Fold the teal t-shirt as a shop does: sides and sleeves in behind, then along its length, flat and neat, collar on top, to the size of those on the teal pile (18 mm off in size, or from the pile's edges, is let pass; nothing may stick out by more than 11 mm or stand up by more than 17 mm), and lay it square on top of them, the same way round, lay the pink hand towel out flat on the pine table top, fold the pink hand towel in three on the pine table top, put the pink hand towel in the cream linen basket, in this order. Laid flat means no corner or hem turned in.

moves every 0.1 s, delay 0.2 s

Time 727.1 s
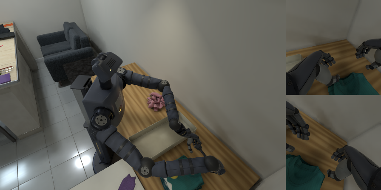C544 R600734340490599496591511541040t515520624i521574625m504574625r488574621l472577609e507700330 L586734371519576438409489459040t515480624i521426625m504425625r487426622l472423609e539684469

hold
R500500501
hold
L500500500
hold
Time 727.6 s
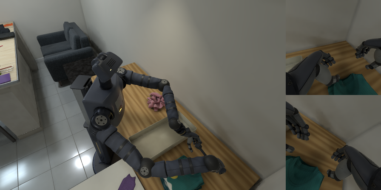C544 R600732340492600496591509541040t515520624i521574625m504574625r488574621l472577609e507699329 L586732371520576438409491459040t515480624i521426625m504425625r487426622l472423609e540683469

R497499498 L497499499
R492498495e491500490 L491498497
R485497492 L483497495
R477496487 L474496492e498509497
R471495483 L468495490e496519494
R468494481 L465494489e495517491
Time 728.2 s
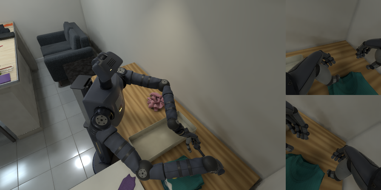C544 R597731338492600496591509541040t515520624i521574625m504574625r488574621l472577609e503700326 L582731370520576438409491459040t515480624i521426625m504425625r487426622l472423609e539682468

R466493481 L463493488e495507486
R466493480 L462493488e496499486
R467494481 L463494489
R470495483 L467495490
R475495485 L473495491
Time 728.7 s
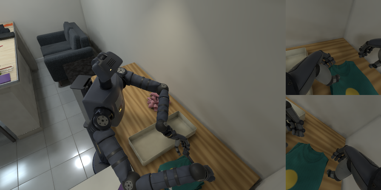C544 R579728328492600496591509541040t515520624i521574625m504574625r488574621l472577609e488703312 L563728364520576438409491459040t515480624i521426625m504425625r487426622l472423609e537688463

R481496489 L479496493
R488498494 L487498496
R495499497500500500500 L495499499
L499500500
hold
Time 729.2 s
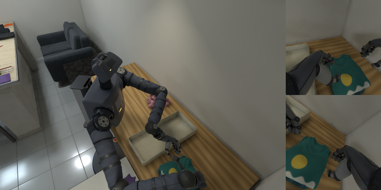C544 R567726321492600496591509541040t515520624i521574625m504574625r488574621l472577609e476702305 L549726360520576439409491459040t515480624i521426625m504425625r487426622l472423609e535688456

hold
hold
hold
Rt512505501i500510501m500504501r500501500
Rt537523495i501528498m500516503r499511501l499503500
Rt551544480i504550486m500550497r498533499l496513498
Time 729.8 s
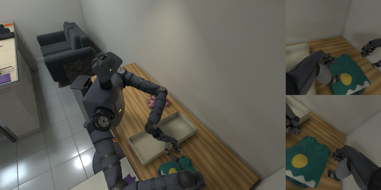C544 R567726320492600496591509541040t515520624i521574625m504574625r488574621l472577609e476702305 L549726359520576439409491459040t515480624i521426625m504425625r487426622l472423609e535689456

Rt540560463i505555474m500565483r496549491l491532489
Rt505563455i504539476m501551480r496551480l490535483
Ri502518486m501525485r498532483l493526484
Rt488521483i501507493m500511491l497513489
Rt494507495m500507493r499508492l499506494
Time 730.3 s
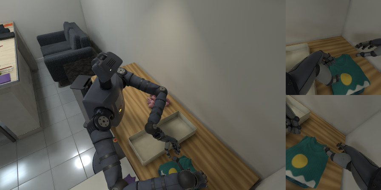C544 R567726320492600496591509541042t571581591i526637604m504640614r484624614l464606600e476702305 L549726359520576439409491459040t515480624i521426625m504425625r487426622l472423609e535689456

Rt497504498m500506494r499507493l499505495
R497503502501500498500t497502500i500500499l499504496 L498498505e502495503
R494508504502499496500 L495496510
R491513507503498494500t501499501l500502498 L493493516
R489517510504497492500t501499500 L491492521
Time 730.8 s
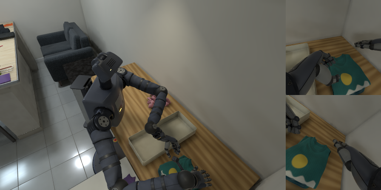C544 R566726321493600497591508541029t557604574i527643597m504653602r482645598l460622586e474703305 L549725360520576439409491459040t515480624i521426625m504425625r487426622l472423609e535688457

R486520513505497490500l500501498 L490491523
R485522515506497489500t499500500 L489491524
R485524517506496489500 L489492523e505495515
R486525519505496489500l499501499 L491493522
R487525520505496491500 L492495520
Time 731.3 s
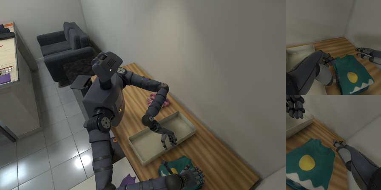C544 R560736327509599505588489545030t557603574i527643597m504653602r482645597l461623586e459707302 L543721371520576438409491459040t515480624i521426625m504425625r487426622l472423609e538687465

R487525521505497492500 L492496518
R488525523505497492500l500501498 L493496517
R487525525505496492500 L493496516
R488524524505497493500 L494497514
R490522523504497494500l500501499 L495498511e502497508
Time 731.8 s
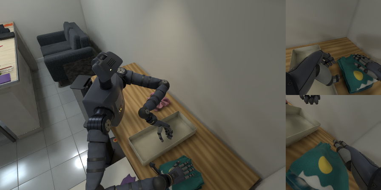C544 R554750339526595516581469549030t556603574i527643597m504653602r482645597l460623585e445713303 L539718382520576438409491459040t515480624i521426625m504425625r487426622l472423609e540686473

R492517518503498495500 L496499508
R494512513502498496500l500502498 L498499505
R497506508501499498500l500502498 L499500502
L500500501
hold
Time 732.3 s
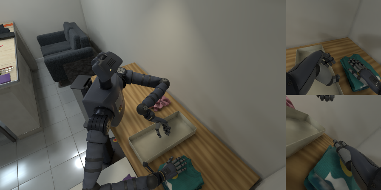C544 R549760350536590524575457551030t556603574i527643597m504653602r482645597l460623585e438720308 L536717388520576438409491459040t515480624i521426625m504425625r487426622l472423609e541685476

hold
R500500500l500499500
R500502500
R500505500l500499501
R500506500
R500506500
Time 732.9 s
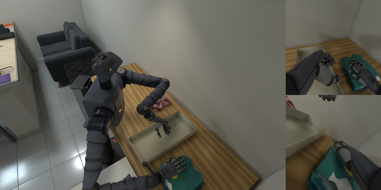C544 R549762351536590524574457551030t556603574i527643597m504653602r482645597l460623584e438721308 L536717388520576439409491459040t515480624i521426625m504425625r487426622l472423609e541685477

R500505500
R500505500
R500506500
R500506500
R500505500
